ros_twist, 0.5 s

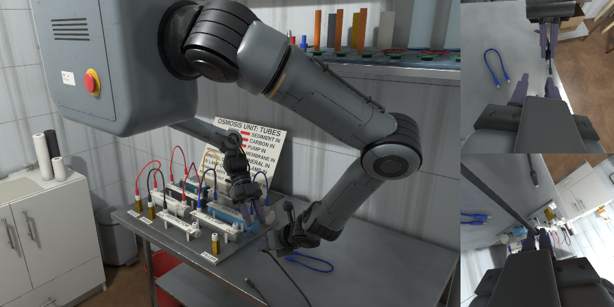R 340 -97 971, 13 78 -62, -91 35 24, 12. L 398 -20 1000, -31 -66 -69, -91 42 0, 36. Base. Camera -397 -657 1615, 69 64 -35, 67 -74 -3

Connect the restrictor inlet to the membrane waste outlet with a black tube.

right_twist: {linear: {x: -0.004, y: -0.025, z: 0.215}, angular: {x: -0.20, y: 1.16, z: -0.94}}
right_gripper: {position: 0.000}
left_twist: {linear: {x: 0.000, y: -0.001, z: -0.008}, angular: {x: 0.00, y: 0.00, z: 0.00}}
left_gripper: {position: 0.036}
cmd_vel: {linear: {x: 0.000, y: 0.000}, angular: {z: 0.000}}
